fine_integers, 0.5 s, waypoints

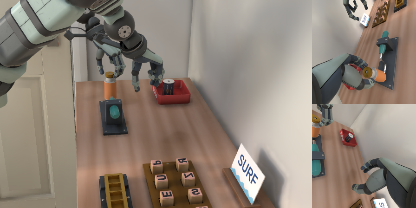R 456 -187 993, 0 0 -100, 98 18 0, 45, tips 13 10 104, 20 68 105, 5 68 105, -9 33 56. L 475 66 936, -1 0 -100, -53 85 0, 38, tips 13 -14 104, 20 -64 105, 5 -65 105, -8 -34 56. Base. Camera -70 -1038 1415, 50 75 -43, 84 -54 3
45575,-18726,99302,-20120,-24095,-32,4511,1279,1017,10414,2035,6751,10513,549,6824,10500,-857,3335,5566,47533,6603,93559,8687,-30127,-35,3811,1271,-1400,10386,1955,-6426,10497,506,-6517,10489,-811,-3385,5558,0,0,0

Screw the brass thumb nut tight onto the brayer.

45590,-18762,99295,-20114,-24135,-10,4485,1285,1016,10415,2033,6680,10513,544,6749,10498,-858,3335,5533,47546,6349,93583,21602,-22721,-34,3740,1264,-1356,10387,1952,-6411,10506,509,-6505,10489,-808,-3388,5499,-16,5,-1
